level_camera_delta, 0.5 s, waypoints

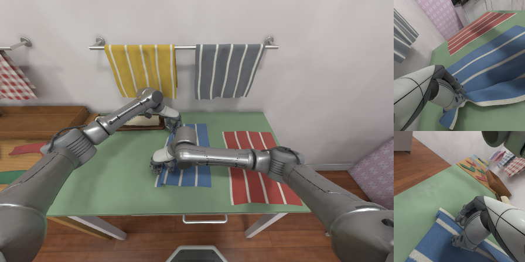R -148 610 336, 0 100 -1, -100 0 4, 33, tips 15 26 134, 25 76 135, 6 75 135, -12 75 131. L -129 583 573, -7 100 -2, -99 -7 -13, 0, tips 18 -49 132, 26 -60 136, 8 -58 135, -11 -51 131. Base. Head 0 46. Camera 1426, 0 72 69, 100 0 0

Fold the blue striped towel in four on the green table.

R501503500500500499489t500506500i500493500m500495500r500495500 L500500500t503471485i495523489m498512494r500500500 B500500500
